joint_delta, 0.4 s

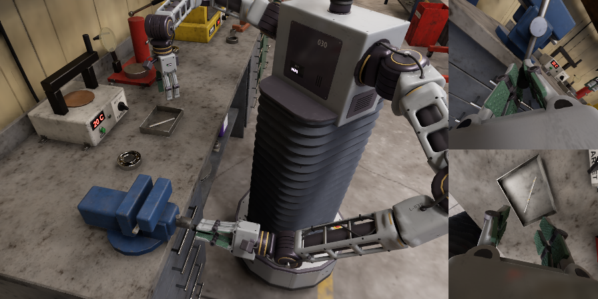R joints 122 72 -120 119 -81 85 -137, 473 -321 141, 0 0 -100, 3 -100 0, 60. L joints 75 61 -122 99 74 43 -122, 606 192 -2, 70 -71 1, -36 -34 87, 14. Torso joints 347. Camera 801 605 685, -40 -64 -66, -85 52 1

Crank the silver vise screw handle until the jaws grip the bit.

R502501501502501502500500 L542483495378403508677486 T498
